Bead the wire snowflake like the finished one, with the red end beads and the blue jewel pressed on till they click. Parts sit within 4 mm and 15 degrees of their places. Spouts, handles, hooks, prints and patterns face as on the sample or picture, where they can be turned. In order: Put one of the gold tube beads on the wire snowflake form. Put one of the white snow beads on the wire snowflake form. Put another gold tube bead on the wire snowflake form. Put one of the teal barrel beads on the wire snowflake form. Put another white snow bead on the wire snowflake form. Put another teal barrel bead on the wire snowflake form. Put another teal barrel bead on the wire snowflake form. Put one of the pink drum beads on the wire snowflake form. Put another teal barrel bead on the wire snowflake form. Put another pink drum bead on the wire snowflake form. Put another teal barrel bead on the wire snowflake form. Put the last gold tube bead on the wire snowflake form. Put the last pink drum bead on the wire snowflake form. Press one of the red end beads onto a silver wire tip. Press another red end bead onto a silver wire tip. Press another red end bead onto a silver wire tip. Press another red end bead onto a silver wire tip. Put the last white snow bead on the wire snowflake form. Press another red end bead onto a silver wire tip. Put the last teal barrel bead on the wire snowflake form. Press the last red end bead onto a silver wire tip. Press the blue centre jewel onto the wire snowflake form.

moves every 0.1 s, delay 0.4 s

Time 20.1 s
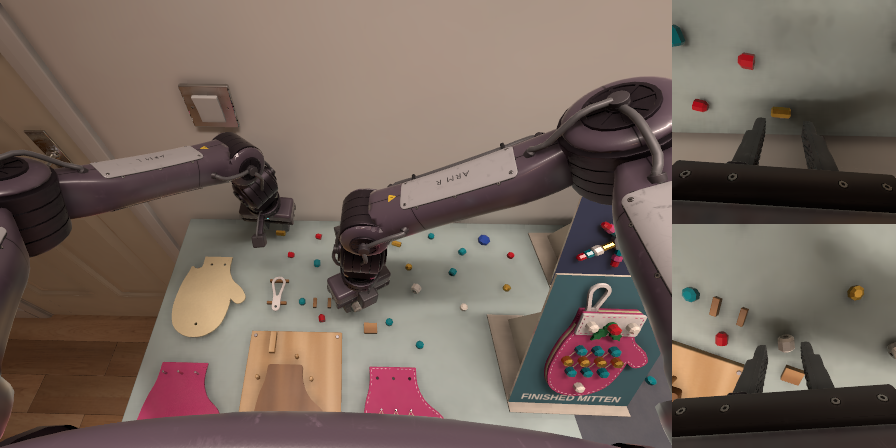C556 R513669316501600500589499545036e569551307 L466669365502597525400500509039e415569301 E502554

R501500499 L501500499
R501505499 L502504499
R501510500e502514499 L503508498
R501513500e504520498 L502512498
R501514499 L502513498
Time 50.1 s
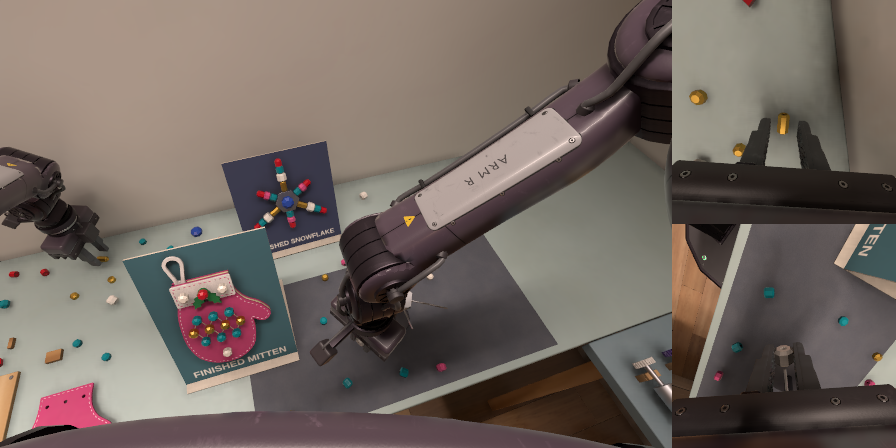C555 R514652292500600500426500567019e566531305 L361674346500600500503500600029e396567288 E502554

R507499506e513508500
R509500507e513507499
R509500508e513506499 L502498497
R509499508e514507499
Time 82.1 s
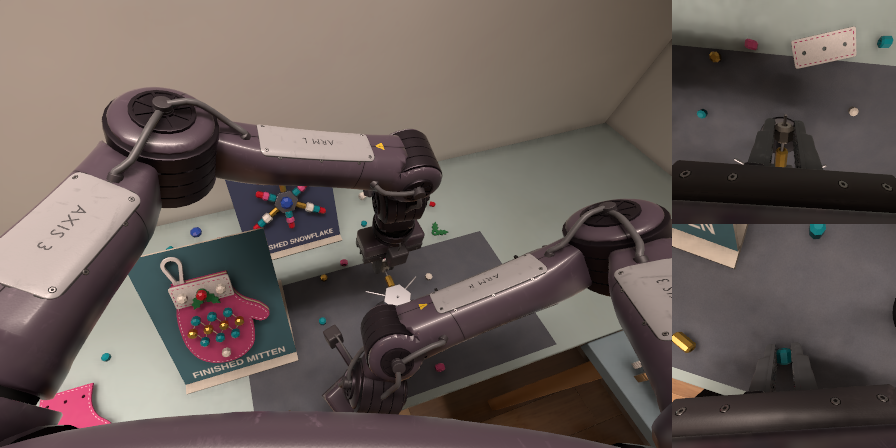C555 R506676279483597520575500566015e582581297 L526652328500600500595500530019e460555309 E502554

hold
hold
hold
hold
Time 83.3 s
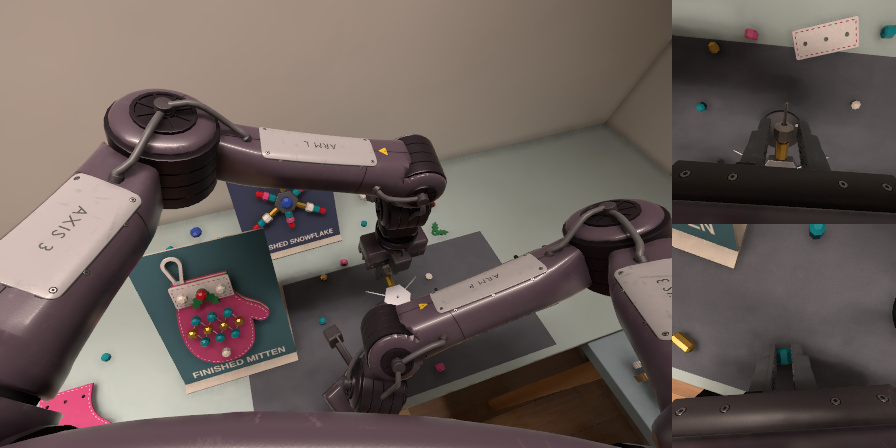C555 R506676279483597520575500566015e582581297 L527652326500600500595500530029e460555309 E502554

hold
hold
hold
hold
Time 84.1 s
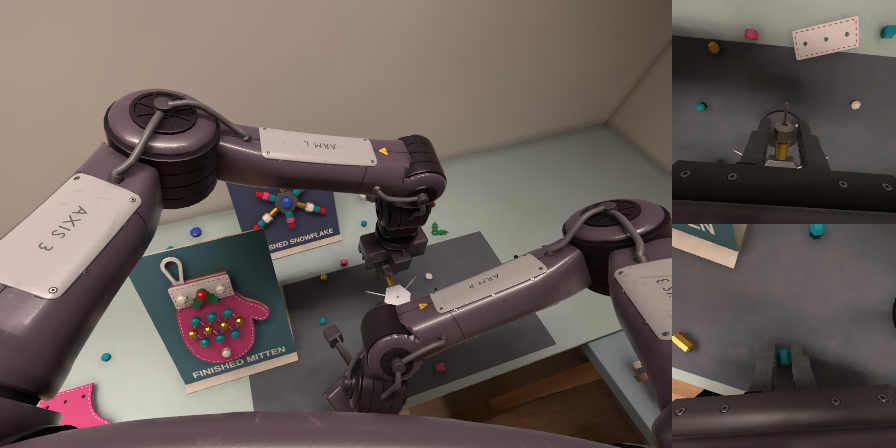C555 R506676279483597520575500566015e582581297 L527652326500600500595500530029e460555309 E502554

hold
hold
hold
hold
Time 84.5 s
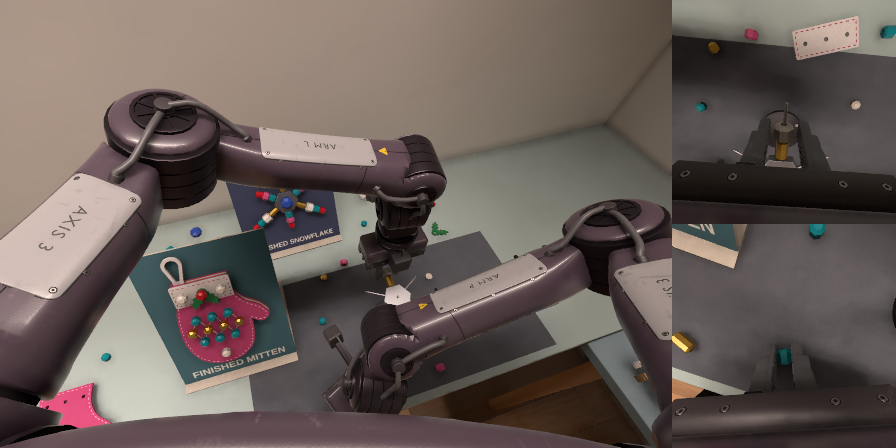C555 R506676279483597520575500566015e582581297 L527652326500600500595500530029e460555309 E502554

hold
hold
hold
hold
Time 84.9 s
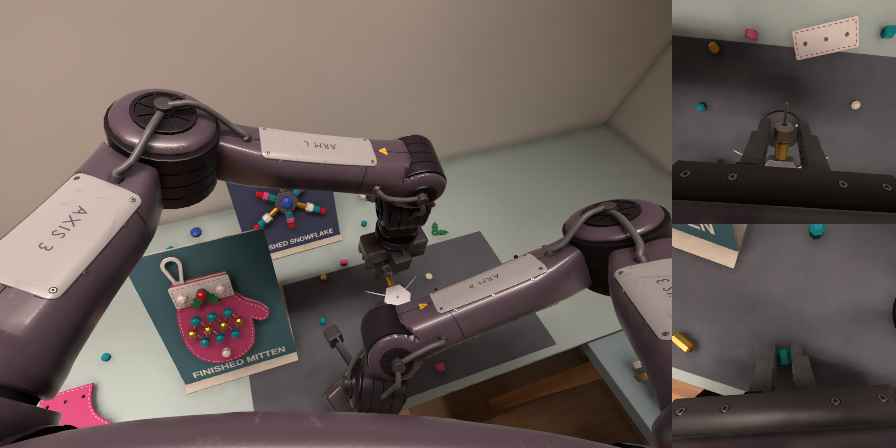C555 R506676279483597520575500566015e582581297 L527652326500600500595500530029e460555309 E502554

hold
hold
hold
hold
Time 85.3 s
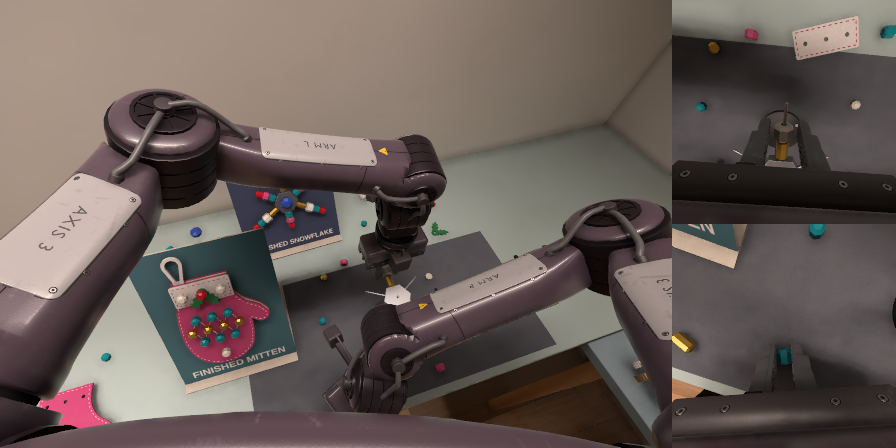C555 R506676279483597520575500566015e582581297 L527652326500600500595500530029e460555309 E502554

hold
hold
hold
hold
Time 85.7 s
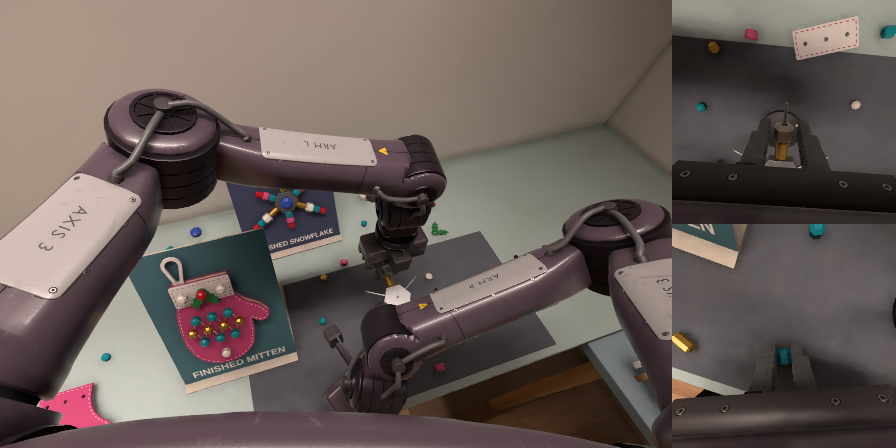C555 R506676279483597520575500566015e582581297 L527652326500600500595500530029e460555309 E502554

hold
R499492499 L499491499e500491500
R500482499500501500500 L498481499e499481501
R502468500500505500500e499489505 L494465500500502500500e494469502
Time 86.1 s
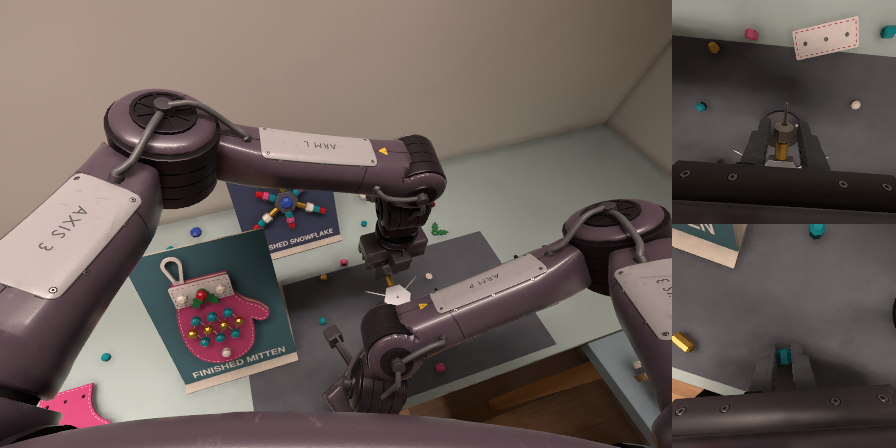C555 R506676279483597520575500566015e582581297 L527652326500600500595500530029e460555309 E502554

R504456501500511499500e495484508 L488452501500504500503e488457498
R506449505500517499500e486469515 L477447503500507500500e478455498
R509447510500522499500e479447521 L464449505500509500500e469454494
R513449517500526499500e484432518 L452458509500509500500e460461492
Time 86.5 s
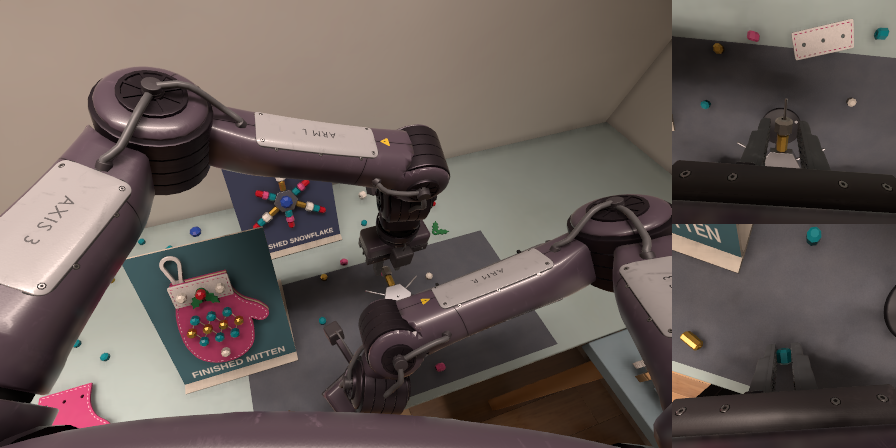C555 R507670279483597520576500564015e583579298 L526645326500600500596500530029e460550309 E502554

R519454522500528499500e496429507 L444470511500510500500e454474491
R525463528500529499500e511433496 L440484512499511500500e451486490
R529473534499529499500e520441488 L438495512499512501500e452492488
R532485538499529500500e523454484 L437503512500512501500e455497487
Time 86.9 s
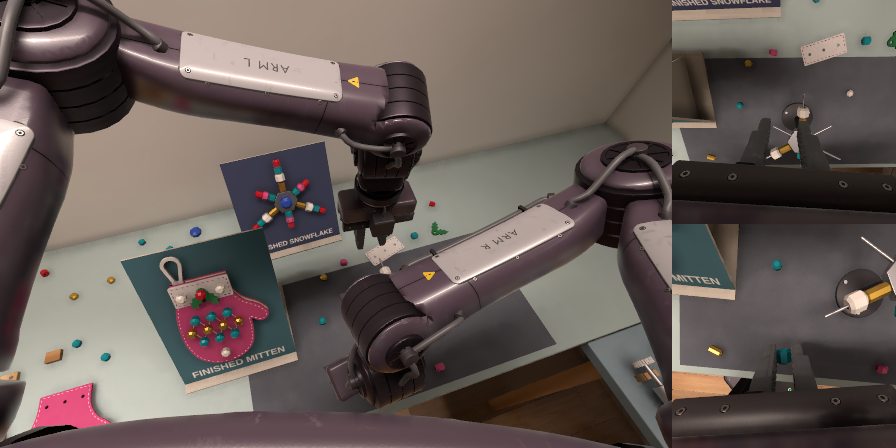C555 R510649283488597523591501541015e577565304 L514624328500600501598500519032e450531308 E502554

R534494541500530500500e525476485 L438508513500512500500e457503487
R534503541501529500500e525497489 L438513513500513500500e460509486
R534510540500528500500 L438516512500513501500
R533515539500525499500 L439518512500513501500
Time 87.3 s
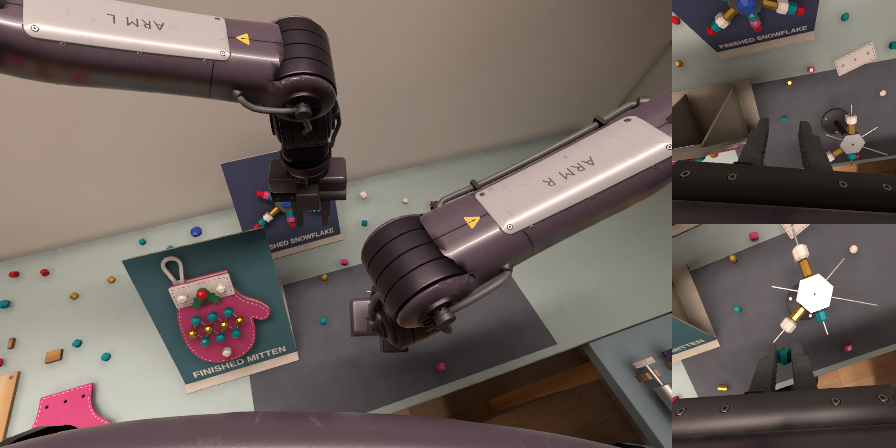C555 R522634297500597525600500498015e581536303 L488618334500600500600500502032e429523303 E502554

R530518536501522499500 L441520512501513500500e471515487
R524521529501518500500e506519501 L441523512501513500500e472523488
R516521520501514500500e503520502 L441526511500512501500e476527490
R508519510500509500500 L443528511500512501500e483524492
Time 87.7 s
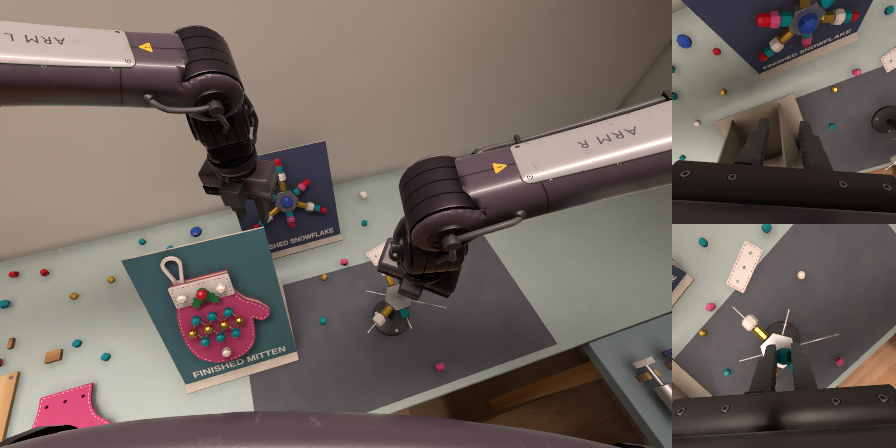C555 R537637315511597522590500456015e592532298 L461624339500600500598500482032e410525296 E502554

R501516502500505500500 L445529511500512500500e486524493
R498511497 L446532511501511500500e491524496
R497506496 L448535510501510500500e495525499
L453538509501510501500e502528504
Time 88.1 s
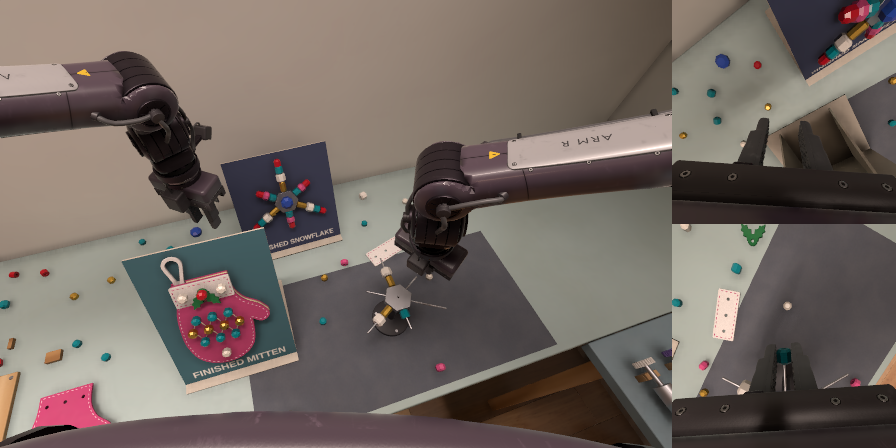C555 R546646327517597519576500435015e595539298 L435636345500600500593500464032e397534289 E502554

R500500498 L461540508500509501500e506530508
Re498500501 L472538506500507500500e510528509
L483531503501505500500e510520510
L492522501e510512509
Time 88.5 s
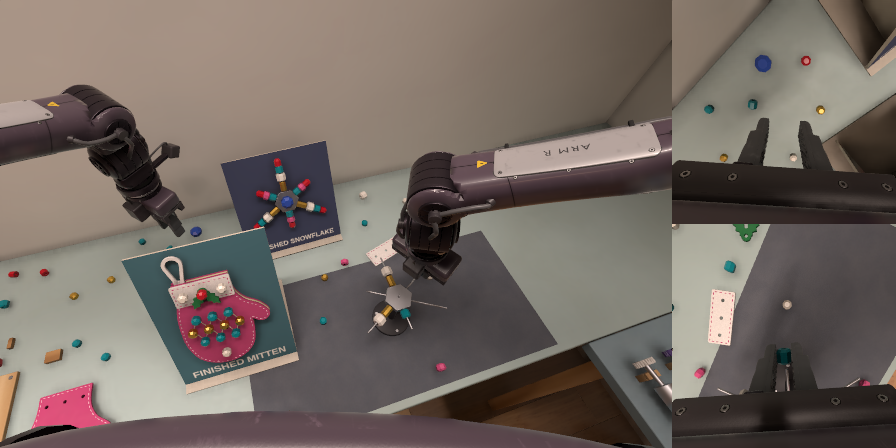C555 R545650327517597519574500432015e593543299 L411651350500600500586500450032e392544286 E502554

L499515499e508510507
L501505499e504508504
Le503504502
hold
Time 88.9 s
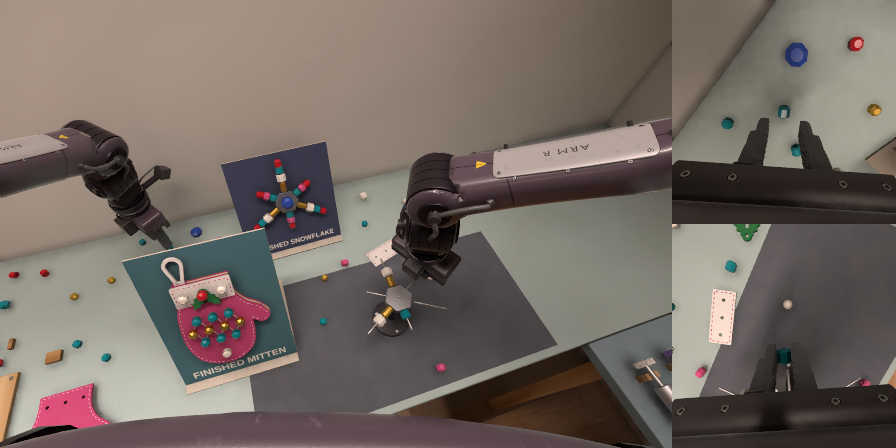C556 R545651326517597518574500433015e593543299 L399667352500600499581499442032e395555289 E502554

hold
hold
hold
R502499499 L502498499
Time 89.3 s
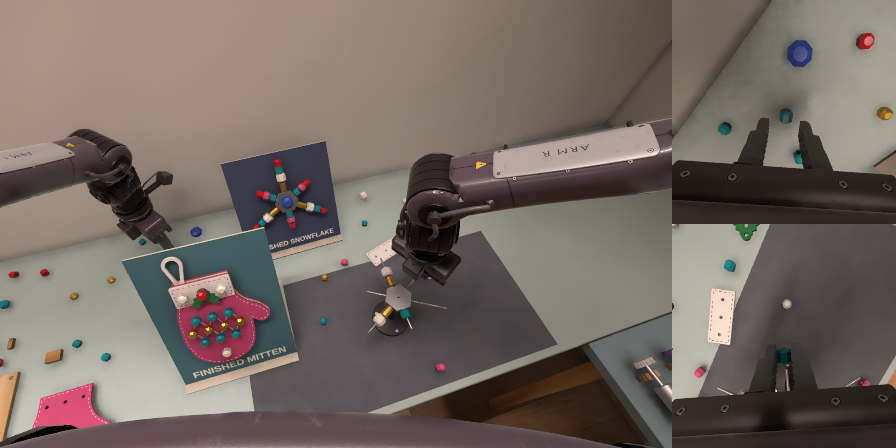C555 R545651326517597519574500433015e593543299 L399670352500600500581500442032e396557290 E502554

L503498499
R502499499
hold
hold
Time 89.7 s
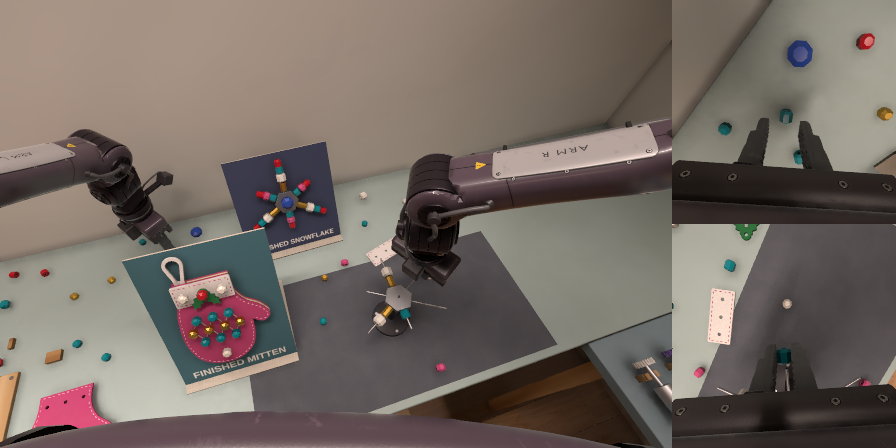C556 R545651326517597519574500433015e593543299 L399670352500600500581500442032e396557290 E502554

R501500499 L501499499
hold
hold
hold
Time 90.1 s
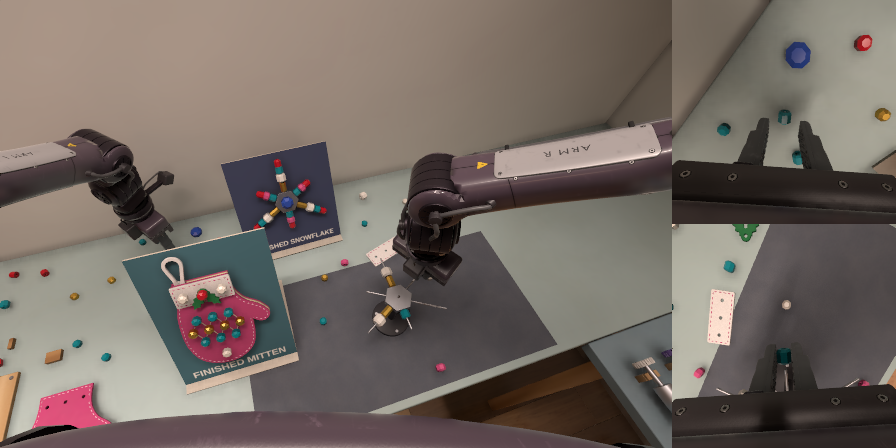C555 R546651327517597519574500433015e593543299 L399669352500600500581500442032e396557290 E502554

hold
hold
hold
hold
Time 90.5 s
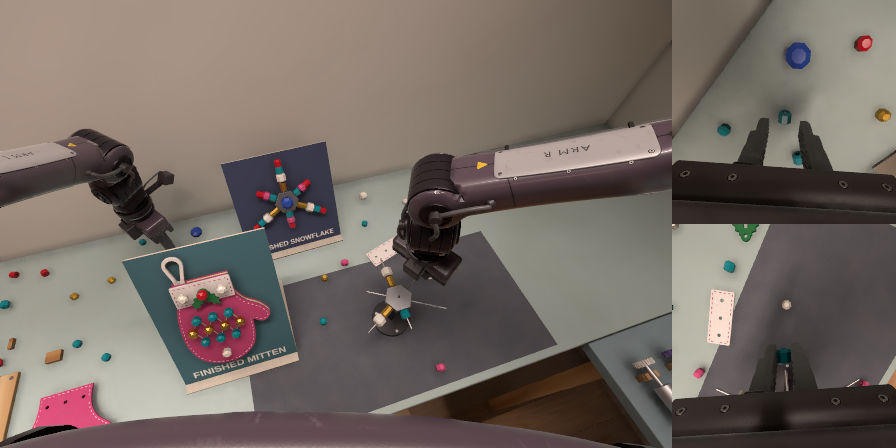C555 R546651327517597519574500433015e593543299 L400670352500600500581500442032e396557290 E502554

hold
hold
hold
hold
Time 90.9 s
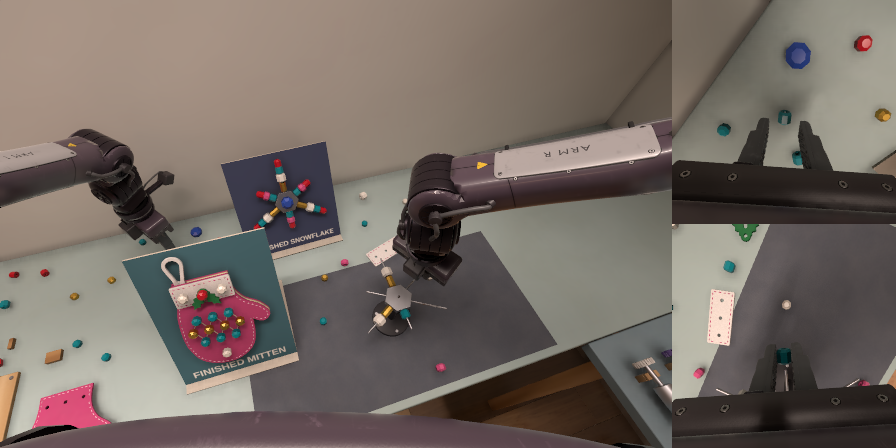C555 R546651327517597519574500433015e593543299 L400670352500600500581500442032e396557290 E502554

R500499498 L501503498
R499499497 L501508498500501500500
R498499496 L502513498
R498500496 L501514499500501500500
